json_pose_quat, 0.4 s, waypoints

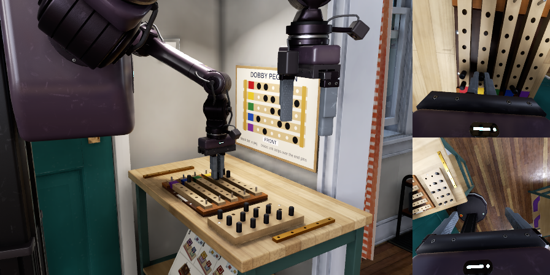R 399 -192 1131, 0 0 -100, 0 -100 0, 110. L 422 331 862, 0 0 -100, -97 -25 0, 12. Base. Camera 69 -727 1252, 28 93 -24, 96 -29 -1
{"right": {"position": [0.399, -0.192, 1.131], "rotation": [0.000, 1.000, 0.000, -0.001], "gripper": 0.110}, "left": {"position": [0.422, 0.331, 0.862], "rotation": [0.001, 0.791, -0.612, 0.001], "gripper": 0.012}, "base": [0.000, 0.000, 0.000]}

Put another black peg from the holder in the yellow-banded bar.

{"right": {"position": [0.399, -0.193, 1.131], "rotation": [0.000, 1.000, 0.000, 0.000]}, "left": {"position": [0.422, 0.331, 0.861], "rotation": [0.000, 0.791, -0.612, 0.002], "gripper": 0.023}}
